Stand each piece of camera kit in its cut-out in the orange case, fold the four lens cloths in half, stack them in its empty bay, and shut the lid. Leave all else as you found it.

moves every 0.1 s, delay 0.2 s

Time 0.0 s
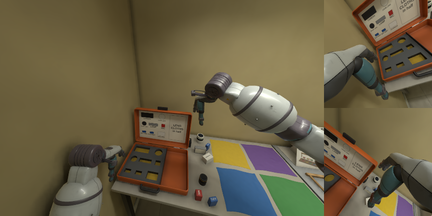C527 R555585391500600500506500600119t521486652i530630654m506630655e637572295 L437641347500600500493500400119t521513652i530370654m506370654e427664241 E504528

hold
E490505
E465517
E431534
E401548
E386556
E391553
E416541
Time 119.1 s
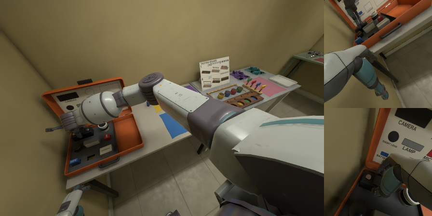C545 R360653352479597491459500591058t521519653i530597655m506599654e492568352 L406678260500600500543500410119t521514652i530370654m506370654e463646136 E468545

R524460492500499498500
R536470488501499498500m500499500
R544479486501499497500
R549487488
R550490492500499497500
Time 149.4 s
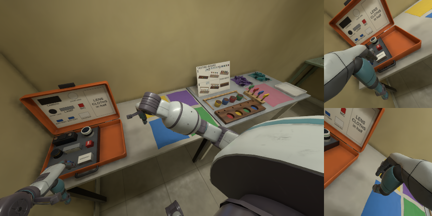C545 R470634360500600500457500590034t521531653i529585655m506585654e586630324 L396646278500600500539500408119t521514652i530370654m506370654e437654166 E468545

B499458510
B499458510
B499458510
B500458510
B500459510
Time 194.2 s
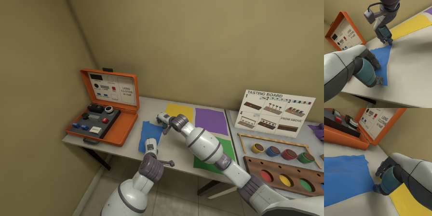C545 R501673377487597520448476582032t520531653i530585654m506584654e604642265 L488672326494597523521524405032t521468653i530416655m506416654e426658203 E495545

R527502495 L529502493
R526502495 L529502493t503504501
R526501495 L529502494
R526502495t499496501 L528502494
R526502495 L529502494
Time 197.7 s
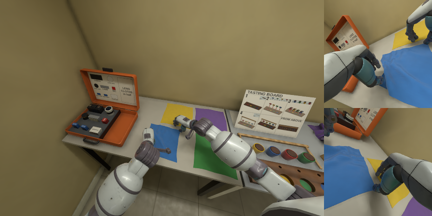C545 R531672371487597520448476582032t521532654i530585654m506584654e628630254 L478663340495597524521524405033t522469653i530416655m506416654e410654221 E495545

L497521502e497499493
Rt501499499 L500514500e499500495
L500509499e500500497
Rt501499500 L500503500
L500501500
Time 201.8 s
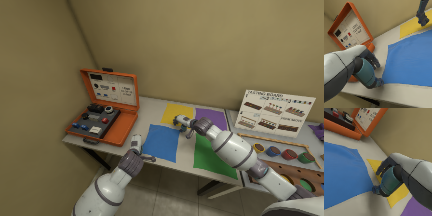C545 R531668371487597520448476582054t521520653i530594654m506594654e629629254 L464668332496597524521524405059t518486653i530407655m506407654e398649207 E495545

R494490488497509499500t500499500 L507490510496509501500t503495500
R491498482495513499500 L509496514494513501500e484493531
R489499478494516498500 L510499517494516500500t501496500
R487501474493517498500 L511500520493517500500
R487502473493518498500 L513502520493517500500
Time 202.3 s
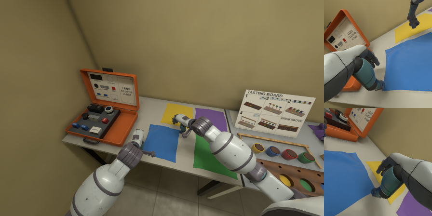C545 R528664364491598516462482591060t521518653i530598654m506598654e622636250 L468665337497598518505518402061t521483653i530402655m506402654e394648220 E495545

R488502473494518498500 L514501520493517501500
R488502473494517498500 L514501520493517501500
R488501474493517498500 L513500520493517500500
R488502474493517497500e466517494 L513501519493517500500
R489503478494516497500 L511503516493516500500
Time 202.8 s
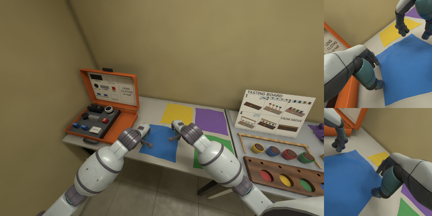C545 R522665350497600507491493599060t521518653i530598654m506598654e606647243 L474665346499600507475506403060t521482653i530402655m506402654e390643239 E495545

R491506482495513498500 L510505514494514500500
R494513488496508499500 L507512510496509499500
R497519492 L505518506
R499519496 L502520502
R500514499 L501515501
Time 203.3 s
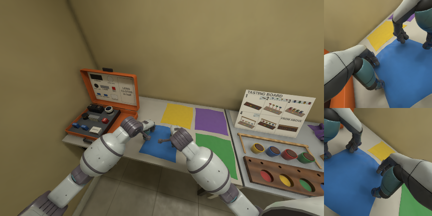C545 R519670341500600499509501600060t521518653i530598654m506598654e595652239 L479670352499600498457498410060t521482653i530402655m506402654e389639250 E495545

R500509500 L500509500
R499505500 L500505500
hold
R500501500
hold
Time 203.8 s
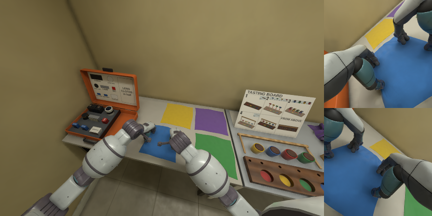C545 R518674341500600500509500600060t521518653i530598654m506598654e595653237 L479674353499600499457499410060t521482653i530402655m506402654e390640249 E495545

hold
Lm500500501
R500501500
R500502500 L500503500
R500504500 L500504500
R500505500
R500506500
L500505500t501500500m501499500
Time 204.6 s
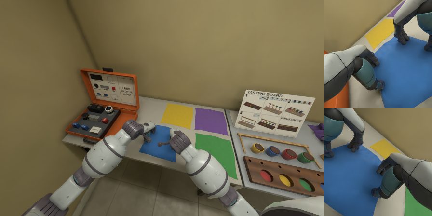C545 R518675342500600500509500600060t521518653i530598654m506598654e595653237 L479674353499600499457499410060t521482653i530402655m506402655e390640249 E495545

R500505500t500500501
Rm499500501
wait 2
Rt500503500i500497500m500498500 Lt500497500i500503500m500502500
Rt501505500i500495500m500495500 Lt500495500i500505500m500505500
R500504500500501500500 L500504500
Ri500495500m501500500 Lt500496500i500505500m500505500
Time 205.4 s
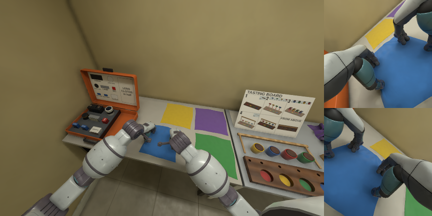C545 R518675342500600500509500600058t521518654i530596654m506598654e595653237 L479675353500600499457499410058t521480653i530402655m506403654e390641249 E495545

Lt500497500i500505500m500504500
Rt501505500 L499504499499500501500
hold
R500503501t501503499m500499500 Li501505500
R500504501t501514498i500492499m500496500
Rt502523496i500485498m500492499 L499505499
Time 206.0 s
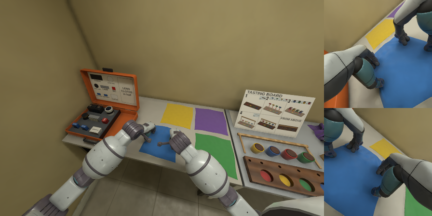C545 R518674341500600500510500600056t521519654i530594655m506599654e595653237 L479674353500600500457500410051t522476653i529403655m506407655e390641248 E495545

Rt502526494i500482496m500491498 L499505499t500493499i500506499m500503499
R500504499t501517496i500486497m500490498 Lt501485497i500511498m500506498
Rt500504499i500495499m500492499 Lt501482497i500513498m500507499
R500504499t499494503i500502502m500495501 Lt501489498
Rt499491503i500504502 L499505499t500497500i500507499
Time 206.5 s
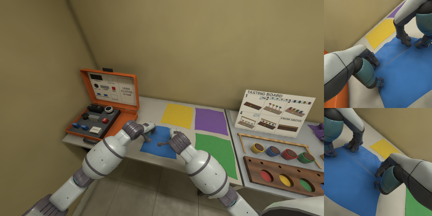C545 R518675342500600500510500600016t523546648i530575651m506590653e595653236 L479675353500600500457500410033t522464651i530408654m506412653e390641248 E495545

Rt499492503 Lt499503501i500504500m500502500
R500505499 Lt499505501i500502500
Rt500495501i500503501 Lt499505502
Rt500495501 L499506498t500505502i500501501m499501501
Rt500494501 Lt500504501
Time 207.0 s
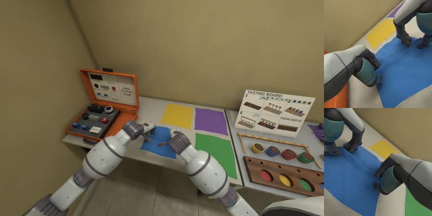C545 R518675342500600501510499600024t522539651i530578653m506589654e595653237 L479675353500600500457500410029t522463651i530412654m506415653e390641248 E495545

Ri500503501
Lt500502500m500502500
hold
Rt499495501 Lt500501500
Lm500501500
Rt500501500i500499500m500496500 L499506499t500494499i500505499m500503499
R500505499t501510498i500493499m500493499 Lt501485497i500511498m500506498
Rt502520495i500488497m500489498 L499505499t502476493i500517496m500510497
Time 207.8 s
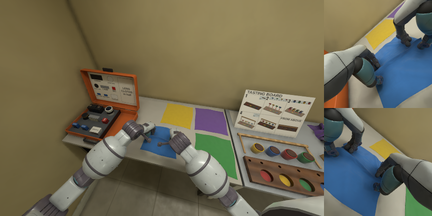C545 R518675342500600501510499600027t522537652i530579653m506590654e595653237 L479675353500600500457500410034t522467653i529412655m506415654e390641248 E495545

Rt502520494i500487496 Lt502479494i500518496
R500504498t501514495i499486495m500492498 Li500514496m500507498
Rt500508498i499489497m500495499 L499503499t500493498i500508498m500506499
Lt500494498i500508498
Rt500508498i500488497m500497500 Lt500493498i500509498m500505500
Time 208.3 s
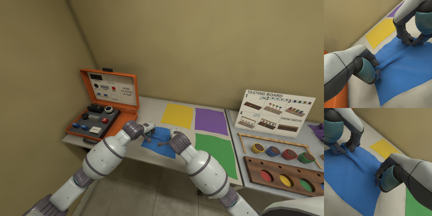C545 R518675341500600500510500599001t524554647i530572652m506578652e595653236 L479675353500600500457499410000t524445647i529426652m506425652e390641248 E495545

Rt501509497i500486496m500496500 Lt500492497i500510497m500505499
Rt501510496i500485495m500496500 Lt500491497i500511497
Rt501511496i500485495m500496500 Lt500490497i500512497m501505499
Rt501512496i500484495m500497500
Lt500489496i500513496m501505499
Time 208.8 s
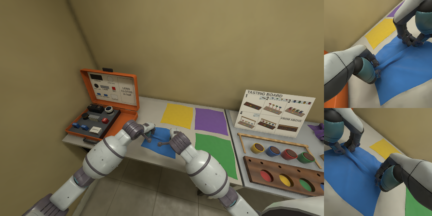C545 R518675342499600500510500599000t524554649i530572653m506572652e595653236 L479675353500600499457499410000t524445648i530426653m506429652e390641248 E495545

Rt501513495i499483494m500497499 Lt500488495i500514495m500505498
Rt501515494i499482493m500497499 Lm500505498
R499503499 L500502499t500487495m500505498
R500500499 L500499499
R500495499 L500494500
R500490500m500498500 L499489500i499515495m500506498
R500486501t501515494 L499485500
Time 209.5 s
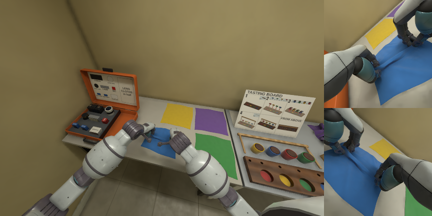C545 R519674341500600500510500600000t524554650i530571654m506569651e595653236 L479674352499600499457499410000t524445649i530426653m506430653e390640248 E495545

R500485500 L500485500
R500486500i499481493 L500486500t501486495i500515495
R500488500t501516494 L501488500m500505498
R500491500m500498499 L500491500t501485494i500516494
R500494500 L500493500m500506498
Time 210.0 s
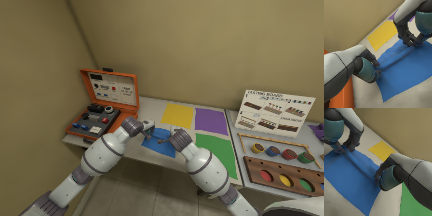C545 R518667341500600500510500600000t523554650i531571654m506568652e594653239 L479667353499600499457499410000t524445649i530426654m506432653e390639251 E495545

R500497500t501517493i498481493m500498499 Li499517494
R500499500 L500499500
R500500500 Lt500485494m501506497
Ri499480492m500498499 L500500500t501484494
Rt502518492
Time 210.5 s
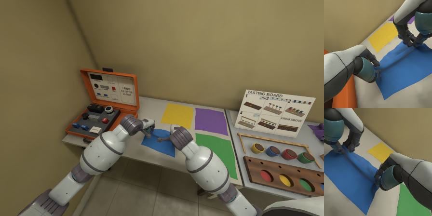C545 R519664342500600500510500600000t522554650i529570655m506567651e593653241 L479664353499600499457499410000t524445650i530426654m506433653e390639252 E495545

Ri500480492
Li499518493
Lt501484493
Lm500507497
R500501499 L500501499
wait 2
R500501500 L500501500
hold
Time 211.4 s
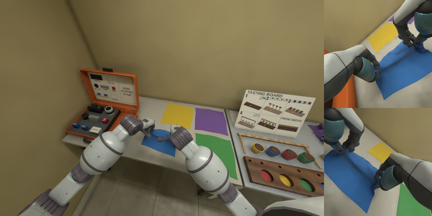C545 R518665342500600500510500600000t522554651i530570655m506567651e593653240 L479664353499600499457499410000t523445650i529426655m506433653e389639252 E495545

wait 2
R501495500499499500500 L500495500
R501488501499498499500 L500488499500499500500
R501480503499498499500 L500480500500498500500
R500475504499497500500e501497519 L500475499500497500500
R500470505499496500500e501495523 L500470499500496500500
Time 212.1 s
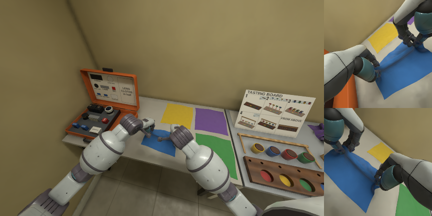C545 R519660342501600499508501600000t522554651i530570655m506567651e593653243 L479660352499600499458499409000t523445650i529426655m506433653e390638253 E495545

R500468506500495500500e501495525 L499468498499495500500
R498470510500491500500e501494526 L496470497500491500500
R495477515499488500500e504492528 L493476495500487500500
R492484519499485500500e505490527 L491484493500484500500
R490491519500484500500 L490491493500484501500
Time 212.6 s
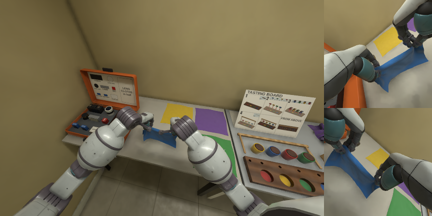C545 R518647345501600498497502600000t522554651i530570655m506567651e594649256 L478647351500600499468499405000t523445650i529426655m506433653e391638257 E495545

R489497519500484501500 L490497492499484501500
R488498519500484501500 L491498493500484501500
R488500519500484501500 L492500493500483500500
R487501518500483501500 L493501493500483500500
R485501518500483501500 L493500493500483501500
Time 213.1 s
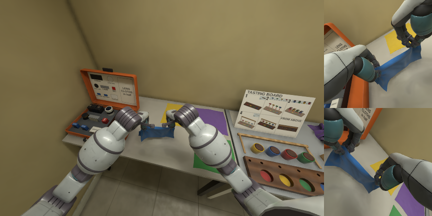C545 R513643355501600498470502595000t522554650i530570655m506567651e596645267 L473643348500600499496499400000t523445650i529426655m506433653e396642254 E495545

R484500518500484501500 L494500493500484501500
R483501518500484500500 L495501494500484501500
R481501518500484500500 L494501494500484501500e512506501
R479502518500484501500 L494501495500483501500e512505502
R477502518500484501500 L493501496500483500500
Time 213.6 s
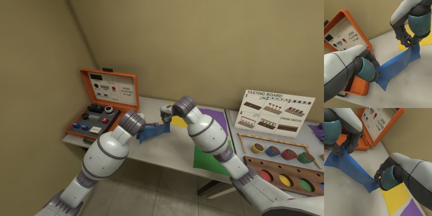C545 R505644364502600498444502583000t522554650i530570655m506567651e595640279 L470643345500600499525499403000t523445650i529426655m506433653e403645252 E495545

R475502518500484501500 L493501497500484500500
R473503517500484501500 L492502498500484501500
R470504516500485501500 L491503499500484501500e530513492
R469503516500486501500 L489503500500485501500e555523479
R468503514500486501500 L489505499499486500500e562524475
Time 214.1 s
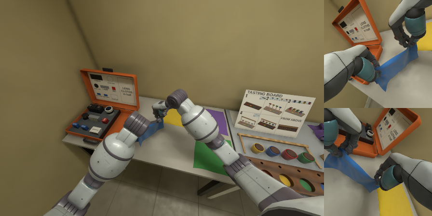C545 R492645373502600498423502564000t522554650i530570655m506567651e588635290 L466644343500600499552499415000t523445650i529426655m506433653e411649251 E495545

R469503513500487500500 L489505499499486501500e554517481
R468504513500487500500 L488504501500487501500e541510488
R466504513500488500500 L487504503500488501500e533506492
R466505511500489501500 L485505504500489501500e521503495
R466504510501491501500 L483505505500490501500e511501498
